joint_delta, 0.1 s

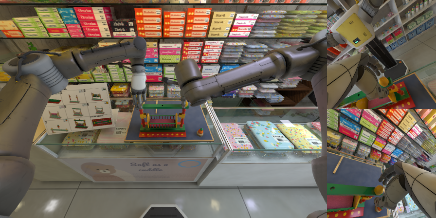R joints 99 54 -92 132 65 -93 127, 579 -114 1119, 0 0 -100, 89 -45 0, 48, tips 13 19 134, 25 83 135, 7 82 135, -11 43 71. L joints 88 44 -70 87 132 -106 -104, 577 127 1119, 0 0 -100, 99 14 0, 47, tips 13 -19 134, 25 -83 135, 6 -82 135, -11 -43 71. Torso joints 780. Base. Head 0 43. Camera 140 0 1484, 73 0 -68, 0 -100 0

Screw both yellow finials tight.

R499512497509484521467500t500500500i500501500m500499500r500500500 L502510496504509521526501t500499500i500500500m500500500r500500500 B500500500 E501500
